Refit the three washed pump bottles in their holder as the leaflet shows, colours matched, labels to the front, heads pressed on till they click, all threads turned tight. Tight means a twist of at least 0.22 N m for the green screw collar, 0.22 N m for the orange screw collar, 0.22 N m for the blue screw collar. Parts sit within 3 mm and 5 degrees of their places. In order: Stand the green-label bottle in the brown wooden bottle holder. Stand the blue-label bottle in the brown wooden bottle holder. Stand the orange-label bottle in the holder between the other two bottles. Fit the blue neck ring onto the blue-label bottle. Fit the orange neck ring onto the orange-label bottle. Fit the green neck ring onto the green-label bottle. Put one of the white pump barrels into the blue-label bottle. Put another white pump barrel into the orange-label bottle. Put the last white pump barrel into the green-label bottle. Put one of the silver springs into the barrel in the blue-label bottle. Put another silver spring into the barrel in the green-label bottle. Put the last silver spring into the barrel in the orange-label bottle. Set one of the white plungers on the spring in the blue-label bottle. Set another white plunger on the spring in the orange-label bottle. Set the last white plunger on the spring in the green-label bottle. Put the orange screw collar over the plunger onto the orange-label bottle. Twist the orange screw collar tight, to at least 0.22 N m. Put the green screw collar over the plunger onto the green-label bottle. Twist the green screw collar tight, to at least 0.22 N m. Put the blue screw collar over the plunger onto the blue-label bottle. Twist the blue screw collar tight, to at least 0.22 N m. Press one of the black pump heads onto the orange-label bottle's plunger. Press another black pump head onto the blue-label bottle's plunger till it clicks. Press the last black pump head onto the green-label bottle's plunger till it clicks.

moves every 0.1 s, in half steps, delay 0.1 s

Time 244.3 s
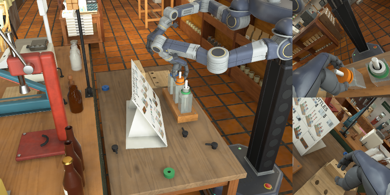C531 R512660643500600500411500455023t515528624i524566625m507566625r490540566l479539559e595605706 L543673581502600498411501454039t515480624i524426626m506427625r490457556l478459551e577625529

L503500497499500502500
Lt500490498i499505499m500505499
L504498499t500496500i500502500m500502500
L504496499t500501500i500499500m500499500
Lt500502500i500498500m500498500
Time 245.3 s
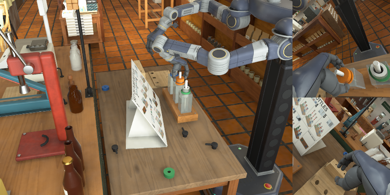C531 R512660643500600500411500455023t515528624i524566625m507566625r490540566l479539559e595605706 L543672581502600497418500443051t515487625i524420626m507421625r490457556l478459551e578626525

L503500497500414500500r500503504l500499504e533528414
L506500496500404500500r500502504l501500504
L506500496502400501500l501501504
L505498498502400501500e548516426
L504498499500406500500r500499502
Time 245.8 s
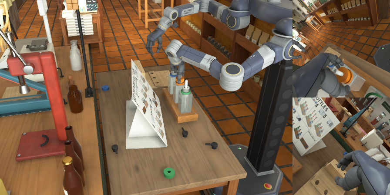C531 R512660643500600500411500455023t515528624i524566625m507566625r490540566l479539559e595605706 L543673580503600499487500401059t515490624i524416626m507416625r490461564l479461558e588634501

L504498499500410500500
L506498502502412501500
L504498501502414501500e509496488
L504500499500416500500
L504500499500414500500
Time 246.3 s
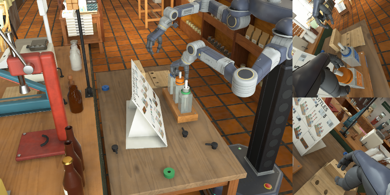C531 R512660643500600500411500455023t515528624i524566625m507566625r490540566l479539559e595605706 L544672580502600502566500425059t515490624i524416626m507416625r490460566l479461559e596632491

L502498501500412500500
L502500501500406500500e459496555
L502500501500402500500
L500498500498408499500
L500498500498418499500e464504583
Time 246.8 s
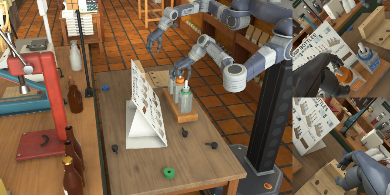C531 R512660643500600500411500455023t515528624i524566625m507566625r490540566l479539559e595605706 L544673581500600504600500501059t515490624i524416626m507416625r490460566l479461559e588632502

L503500499498436499500
L504500499498452499500
L504500499498474499500
L503498499500492500500
hold
